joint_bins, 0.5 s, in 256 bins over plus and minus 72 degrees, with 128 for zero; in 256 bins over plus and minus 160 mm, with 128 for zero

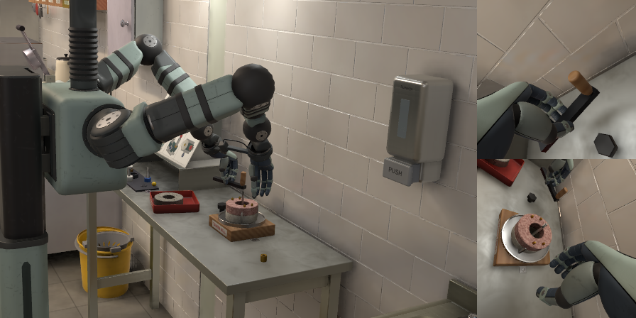R joints 122 33 57 112 43 -3 -56, 483 -92 894, -9 -11 -99, 70 70 -14, 33, tips 12 16 104, 18 62 105, 4 62 105, -10 62 102. L joints 124 21 34 108 46 21 12, 552 195 843, 6 -5 -100, -93 -36 -4, 11, tips 14 -25 104, 19 -49 106, 4 -49 105, -10 -47 102. Torso joints 662. Base. Camera -336 -1463 1394, 47 85 -25, 88 -47 5

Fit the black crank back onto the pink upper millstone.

119 168 115 143 112 142 94 105 128 128 128 128 128 128 128 128 128 128 128 128 139 118 143 137 127 120 127 0 128 128 128 128 128 128 128 128 128 128 128 128 129 128 128 128
